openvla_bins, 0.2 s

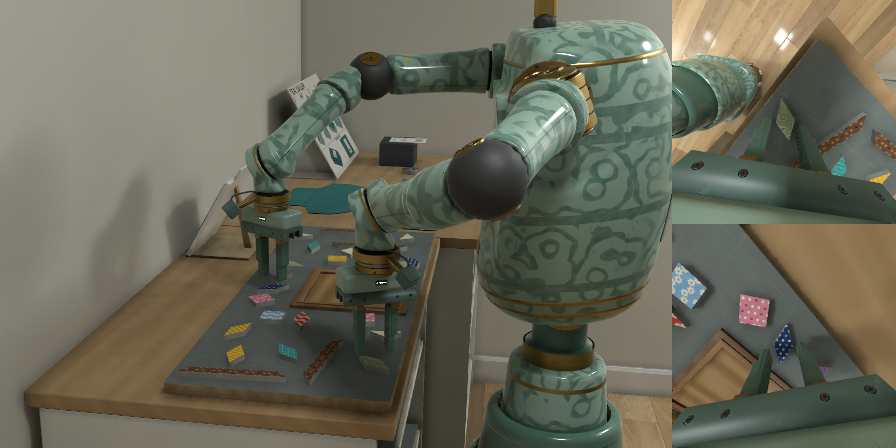R -117 88 1681, 0 96 27, -77 -17 62, 35. L 58 181 1361, -1 96 27, -96 7 -27, 35. Base. Camera 594, 1 -96 -27

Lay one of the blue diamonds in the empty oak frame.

128 128 128 128 128 128 81 128 128 128 128 128 128 81 128 128 128
